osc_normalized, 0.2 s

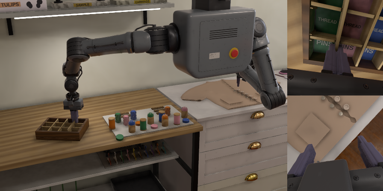R 307 -470 149, 36 -31 -88, -64 -77 0, 94. L 450 542 49, -1 0 -100, 49 87 0, 4. Camera -1267 833 812, 87 -35 -35, -38 -92 -2

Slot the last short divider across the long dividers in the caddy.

[0.000, 0.000, 0.000, 0.000, 0.000, 0.000, -1.00, -0.002, -0.004, -0.030, 0.000, 0.000, 0.000, 1.00]
